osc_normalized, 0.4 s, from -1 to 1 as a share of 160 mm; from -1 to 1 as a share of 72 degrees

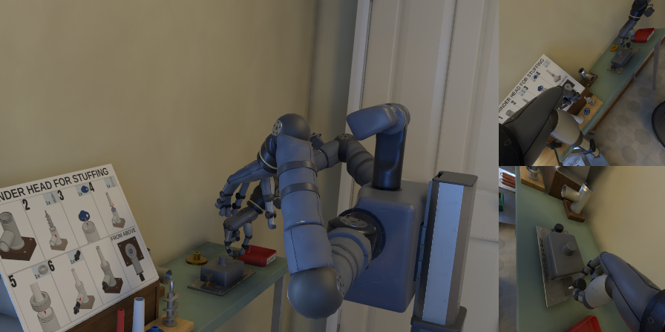R 494 -115 61, 0 0 -100, 68 74 0, 10, tips 15 29 124, 16 64 125, 6 45 62, -10 42 56, -22 42 51. L 250 349 317, 0 0 -100, -94 34 0, 96, tips 15 12 123, 21 -106 124, 4 -106 125, -13 -107 122, -28 -104 102. Base. Camera -261 1520 669, 40 -90 -19, -91 -42 7

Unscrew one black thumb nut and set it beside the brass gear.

[0.156, -0.099, 0.129, 0.001, 0.000, -0.188, 1.00, 0.008, -0.001, -0.005, 0.000, 0.006, 0.006, 0.000, 0.000, 0.000, 0.000, 0.000, 0.000, 0.000, 0.000, 0.000, 0.000, 0.000, 0.000, 0.000, 0.000, 0.000, -1.00, 0.000, 0.000, 0.000, 0.000, 0.000, 0.000, 0.000, 0.000, 0.000, 0.000, 0.000, 0.000, 0.000, 0.000, 0.000, 0.000, 0.000, 0.000]
